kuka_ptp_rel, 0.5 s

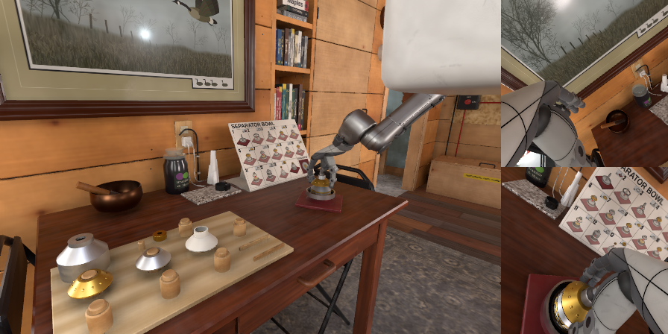R joints 35 78 -85 113 3 -41 99, 525 -397 80, -1 0 -100, 100 -6 -1, 64, tips 12 11 134, 26 90 136, 8 91 136, -12 47 60. L joints 81 57 -39 113 70 -105 64, 646 191 603, 0 0 -100, -100 0 0, 104, tips 9 10 133, 25 -112 135, 7 -113 135, -11 -113 131. Torso joints 816. Camera 25 315 351, 76 -60 -25, -62 -79 0

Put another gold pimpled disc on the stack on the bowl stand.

R: PTP_REL {A1 -1.01, A2 -1.18, A3 0.38, A4 -1.53, A5 -1.03, A6 0.39, A7 0.34}
R: GRIP(48.9)
R: SET_middle({middle_x -1.0, middle_y 0.0, middle_z -0.1})
L: PTP_REL {A1 -0.03, A2 0.04, A3 0.03, A4 0.05, A5 0.02, A6 0.00, A7 0.01}
